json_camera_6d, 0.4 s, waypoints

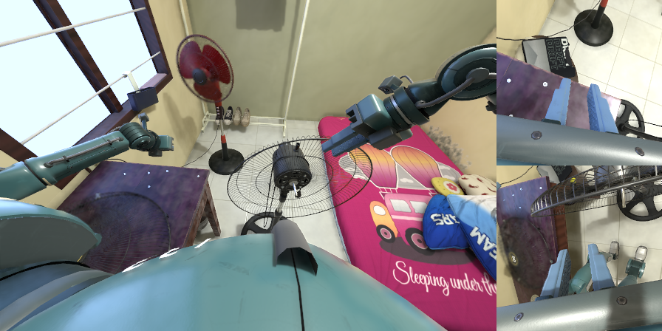R 193 -38 383, -49 40 77, 87 27 41, 24. L -332 -71 688, -4 6 100, 100 -4 4, 23. Base. Head 11 49. Camera 1396, 0 -66 -75
{"right": {"position": [0.193, -0.038, 0.383], "rotation": [0.042, -0.873, 0.485, 0.870, 0.271, 0.412], "gripper": 0.024}, "left": {"position": [-0.332, -0.071, 0.688], "rotation": [-0.043, -0.997, 0.062, 0.998, -0.041, 0.041], "gripper": 0.023}, "base": [0.000, 0.000, 0.000], "head": [0.200, 0.850]}

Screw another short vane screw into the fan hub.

{"right": {"position": [0.191, -0.040, 0.382], "rotation": [-0.337, -0.932, 0.136, 0.722, -0.164, 0.672], "gripper": 0.024}, "left": {"position": [-0.445, -0.041, 0.723], "rotation": [-0.303, -0.953, 0.014, 0.920, -0.289, 0.266], "gripper": 0.023}, "base": [0.000, 0.000, 0.000], "head": [0.201, 0.847]}
